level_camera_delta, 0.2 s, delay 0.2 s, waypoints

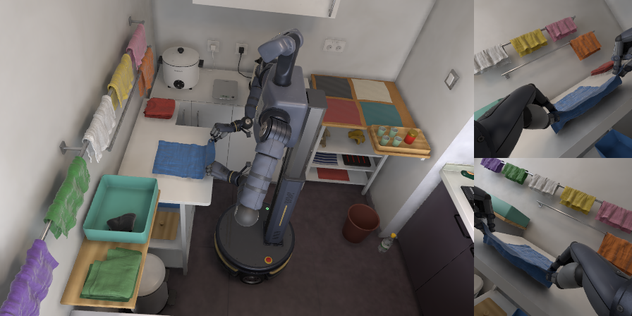R -16 1312 1348, -62 70 -35, -69 -70 -18, 0, tips 14 39 125, 17 52 126, 6 45 63, -10 41 56, -22 42 51. L -23 1312 1137, -61 70 38, 68 70 -22, 0, tips 14 -41 125, 16 -54 126, 6 -45 63, -10 -43 56, -22 -42 51. Base. Camera 1370, 7 73 68, 100 -9 0

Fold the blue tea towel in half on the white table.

R467468503499500475501t503525490i504476489m500500500r500502499l501500500 L467469503500500475501t502486496i503516494m500500500r500499500l501501501
